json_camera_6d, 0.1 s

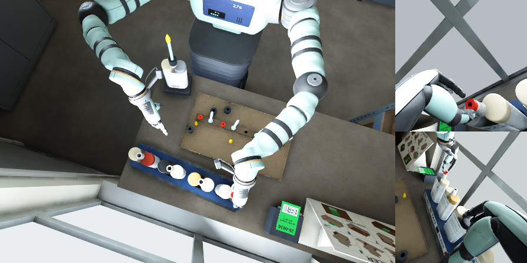R -116 -41 776, 25 14 96, 22 95 -20, 61, tips 13 -11 103, 13 89 104, 5 37 63. L 124 214 775, 0 23 97, -2 -97 23, 15, tips 13 -20 104, 13 -58 105, 5 -37 55. Base. Camera 1061, 0 -21 -98
{"right": {"position": [-0.116, -0.041, 0.776], "rotation": [0.942, -0.262, -0.208, 0.221, 0.955, -0.199], "gripper": 0.061, "thumb": [0.013, -0.011, 0.103], "index": [0.013, 0.089, 0.104], "middle": [0.005, 0.037, 0.063]}, "left": {"position": [0.124, 0.214, 0.775], "rotation": [-1.000, 0.018, -0.006, -0.019, -0.974, 0.227], "gripper": 0.015, "thumb": [0.013, -0.020, 0.104], "index": [0.013, -0.058, 0.105], "middle": [0.005, -0.037, 0.055]}, "base": [0.000, 0.000, 0.000]}

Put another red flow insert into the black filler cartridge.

{"right": {"position": [-0.116, -0.041, 0.776], "rotation": [0.943, -0.262, -0.207, 0.221, 0.955, -0.199], "gripper": 0.061, "thumb": [0.013, -0.010, 0.104], "index": [0.013, 0.089, 0.104], "middle": [0.005, 0.036, 0.063]}, "left": {"position": [0.130, 0.206, 0.761], "rotation": [-1.000, 0.000, -0.006, -0.002, -0.975, 0.221], "gripper": 0.018, "thumb": [0.013, -0.018, 0.104], "index": [0.013, -0.060, 0.106], "middle": [0.005, -0.036, 0.060]}, "base": [0.000, 0.000, 0.000]}
